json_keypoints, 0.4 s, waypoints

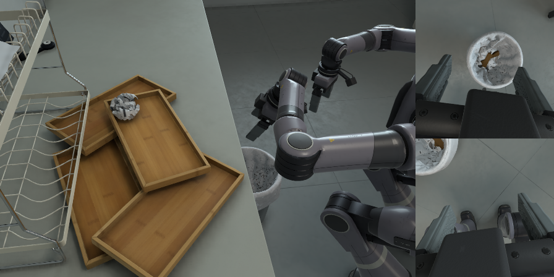R 398 -66 565, 0 0 -100, 0 -100 0, 94. L 489 236 618, 42 12 -90, 41 -91 7, 94. Camera 90 995 1391, 43 -56 -70, -79 -61 0
{"right": {"points": [398.2, -66.2, 685.5, 398.2, -9.1, 565.5, 398.2, -123.1, 565.5]}, "left": {"points": [438.9, 221.8, 725.6, 512.4, 184.7, 621.4, 466.1, 288.0, 613.8]}}

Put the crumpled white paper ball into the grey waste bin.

{"right": {"points": [398.1, -66.1, 685.6, 398.1, -9.1, 565.6, 398.1, -123.1, 565.6]}, "left": {"points": [425.1, 260.1, 865.5, 499.5, 230.0, 759.7, 449.7, 331.9, 756.6]}}
